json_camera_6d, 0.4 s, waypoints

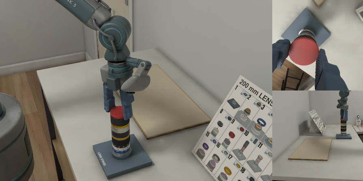R -28 69 957, 10 88 46, 78 21 -58, 55. Base. Camera 757, 0 -85 -53
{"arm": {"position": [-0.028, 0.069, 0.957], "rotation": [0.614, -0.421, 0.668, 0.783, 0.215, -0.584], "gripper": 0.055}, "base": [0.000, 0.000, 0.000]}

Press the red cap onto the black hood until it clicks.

{"arm": {"position": [-0.027, 0.076, 0.961], "rotation": [0.614, -0.421, 0.668, 0.783, 0.215, -0.584], "gripper": 0.043}, "base": [0.000, 0.000, 0.000]}
